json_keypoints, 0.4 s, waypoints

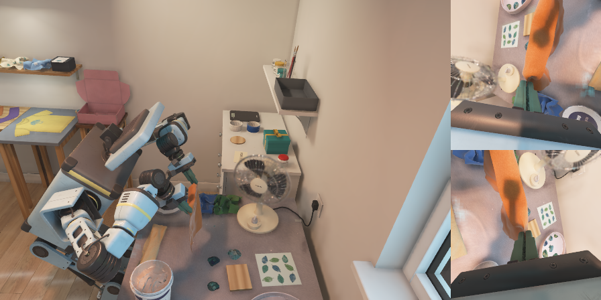R 506 -208 280, 57 19 -80, 81 0 58, 3. L 508 -24 279, 58 -19 -79, -81 0 -59, 2. Base. Camera 631 -1145 1129, 0 86 -52, 100 3 6
{"right": {"points": [436.6, -230.7, 376.1, 496.4, -208.4, 273.8, 514.7, -208.4, 287.0]}, "left": {"points": [438.7, -1.3, 374.6, 498.7, -24.4, 272.6, 516.9, -24.5, 285.8]}, "base": [0.0, 0.0, 0.000]}

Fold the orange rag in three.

{"right": {"points": [436.3, -230.7, 375.9, 496.0, -208.4, 273.5, 514.8, -208.4, 287.1]}, "left": {"points": [438.4, -1.4, 374.3, 498.2, -24.5, 272.2, 517.0, -24.6, 286.0]}, "base": [-0.2, 0.0, 0.000]}
